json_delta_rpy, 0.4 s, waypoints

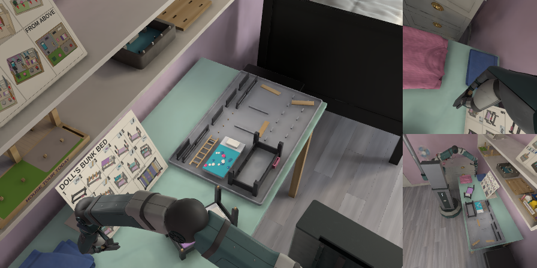R 158 -618 202, -51 16 -85, 72 -47 -51, 4, tips 16 34 124, 16 61 126, 7 45 63. Base. Camera 514 46 1508, -52 -41 -75, -60 80 -1

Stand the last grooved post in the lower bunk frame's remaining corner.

{"arm": {"position": {"x": -40.5, "y": 32.4, "z": -9.8}, "rotation": {"roll": 10.4, "pitch": 1.1, "yaw": 22.9}, "grip": 0.00, "thumb": {"thumb_x": 1.9, "thumb_y": 15.3, "thumb_z": -5.1}, "index": {"index_x": 2.3, "index_y": -15.7, "index_z": -5.2}, "middle": {"middle_x": 0.0, "middle_y": 0.0, "middle_z": -0.1}}}
